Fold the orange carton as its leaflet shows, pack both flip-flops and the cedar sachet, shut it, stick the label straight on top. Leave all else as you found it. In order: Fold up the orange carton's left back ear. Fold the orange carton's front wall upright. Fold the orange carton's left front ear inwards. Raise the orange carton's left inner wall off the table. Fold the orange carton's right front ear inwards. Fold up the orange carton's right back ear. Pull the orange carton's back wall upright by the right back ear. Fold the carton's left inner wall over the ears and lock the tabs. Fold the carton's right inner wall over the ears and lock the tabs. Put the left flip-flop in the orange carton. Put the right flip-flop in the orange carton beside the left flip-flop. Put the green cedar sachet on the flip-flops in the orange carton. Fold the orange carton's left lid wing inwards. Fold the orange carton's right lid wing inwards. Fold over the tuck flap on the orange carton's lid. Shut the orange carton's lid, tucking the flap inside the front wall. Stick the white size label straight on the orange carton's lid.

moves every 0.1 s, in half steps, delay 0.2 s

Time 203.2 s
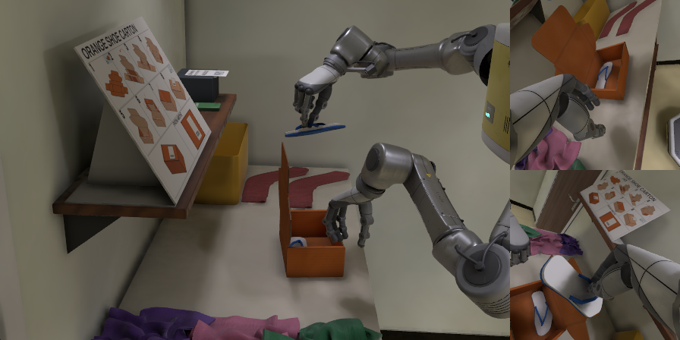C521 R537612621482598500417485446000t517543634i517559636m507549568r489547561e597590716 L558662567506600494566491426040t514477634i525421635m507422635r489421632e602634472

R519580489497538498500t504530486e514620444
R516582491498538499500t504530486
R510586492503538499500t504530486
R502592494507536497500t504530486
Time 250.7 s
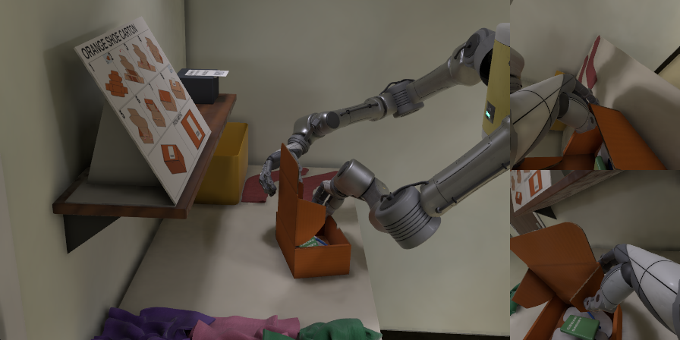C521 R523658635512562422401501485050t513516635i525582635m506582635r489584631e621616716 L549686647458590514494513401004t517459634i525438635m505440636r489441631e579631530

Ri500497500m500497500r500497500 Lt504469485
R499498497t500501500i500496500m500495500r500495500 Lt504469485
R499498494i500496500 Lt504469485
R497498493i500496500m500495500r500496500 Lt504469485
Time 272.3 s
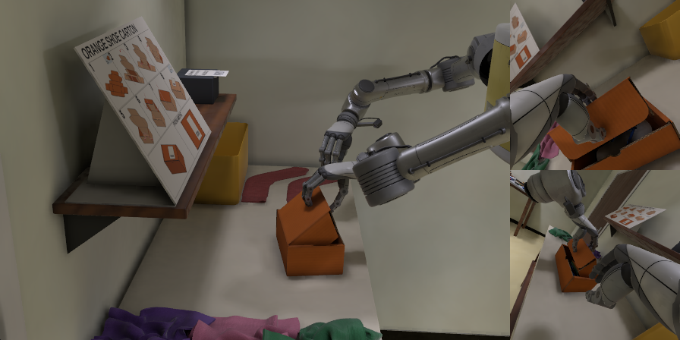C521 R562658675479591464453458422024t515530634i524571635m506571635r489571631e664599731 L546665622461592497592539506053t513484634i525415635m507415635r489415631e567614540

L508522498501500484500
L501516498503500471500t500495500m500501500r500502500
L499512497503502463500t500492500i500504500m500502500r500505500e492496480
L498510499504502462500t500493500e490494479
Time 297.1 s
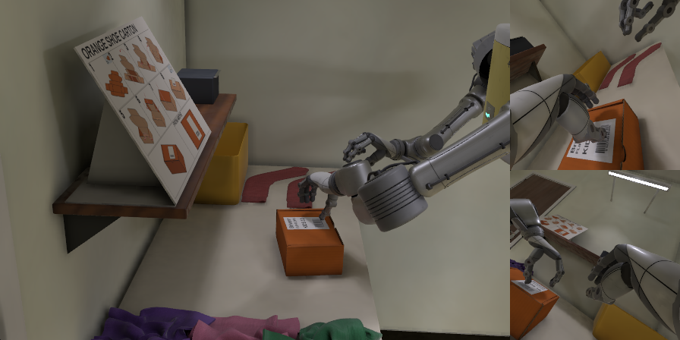C521 R574653671418550472453413484014t516536635i525566636m507566635r489543571e693603722 L545670633481593533545538419053t513484634i525415635m506416635r489415631e565611510

L509466429
L512468411e507466418
L514470401e513462410
L515470399e519462407
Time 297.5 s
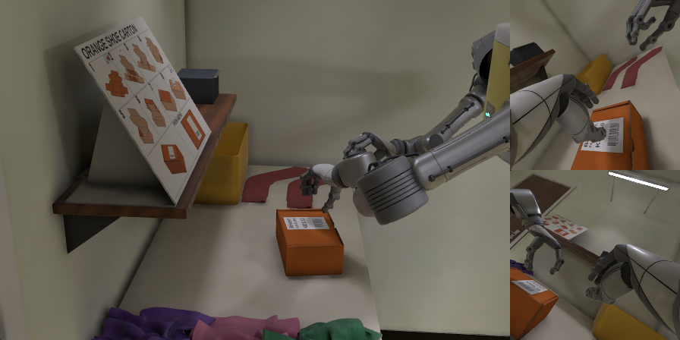C521 R574653671418550472453413484014t516536635i525566636m507566635r489543571e693603721 L546662624481592533545538419052t513483634i525415635m506416635r489415631e564605501

L515472399e528464405
L513472398e535462405
L513472398e541460407
L514472401e545458412
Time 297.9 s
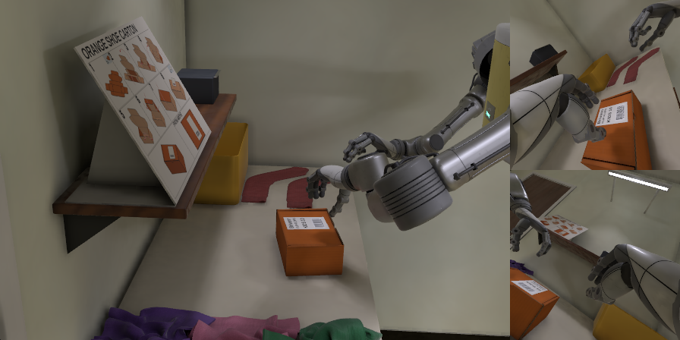C521 R574653670418550472453413484014t516536635i525566636m507566635r489543571e693603722 L548656603480592533546538420052t513483634i525415635m506416635r489415631e568598481

L513476410e547460420
L511480423
L507488454
hold
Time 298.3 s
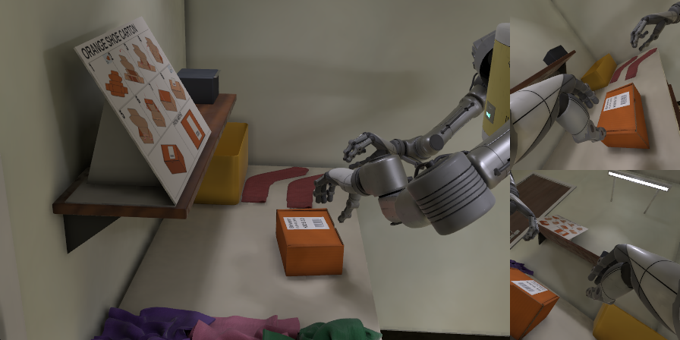C521 R574652670418550472453413484014t516536635i525566636m507566635r489543571e693603722 L551650583480592533545538420052t513483634i525415635m506416635r489415631e577590462

L501500498
hold
hold
hold
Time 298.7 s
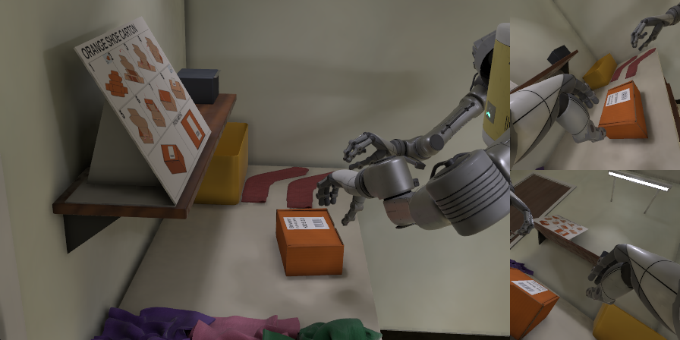C521 R574653670418550472453413484014t516536635i525566636m507566635r489543571e693603722 L551649578481592533545538419052t513483634i525415635m506416635r489415631e581587457

hold
hold
hold
hold
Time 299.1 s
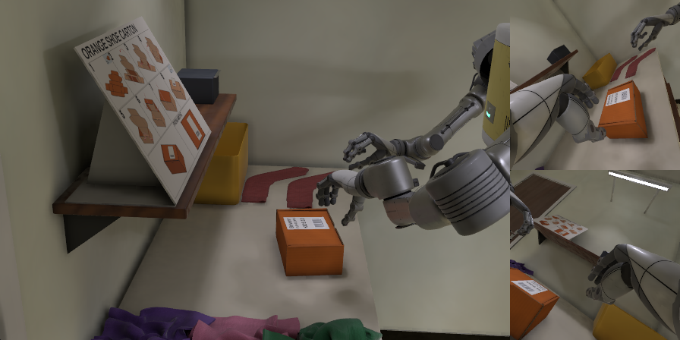C521 R574652670418550472453413484014t516536635i525566636m507566635r489543571e693603722 L551649578481593533545538419052t513483634i525415635m506416635r489415631e581587457

hold
hold
hold
hold
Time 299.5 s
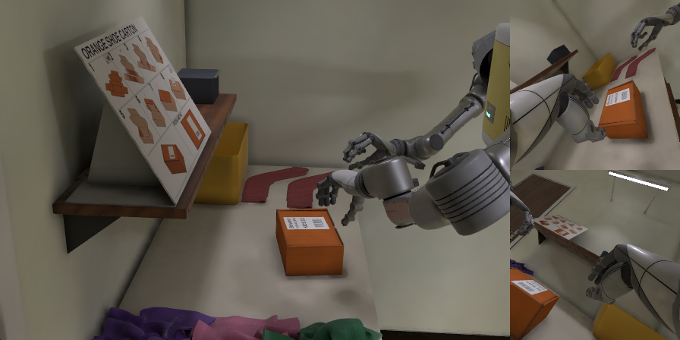C521 R574653670418550472453413484014t516536635i525566636m507566635r489543571e693603722 L551649578481593533545538419052t513483634i525415635m506416635r489415631e580587457

hold
hold
hold
hold
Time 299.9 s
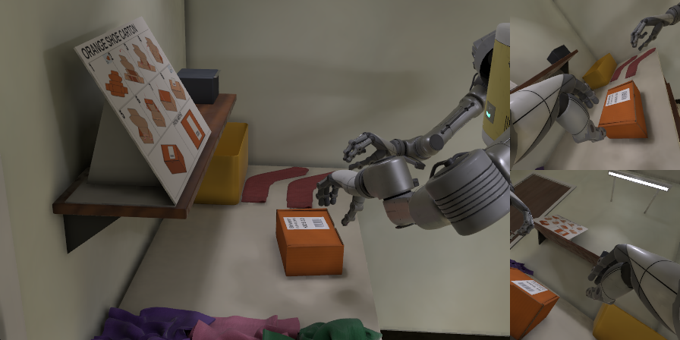C521 R574653670418550472453413484014t516536635i525566636m507566635r489543571e693603722 L551649578481593533545538419052t513483634i525415635m506416635r489415631e580587457

done
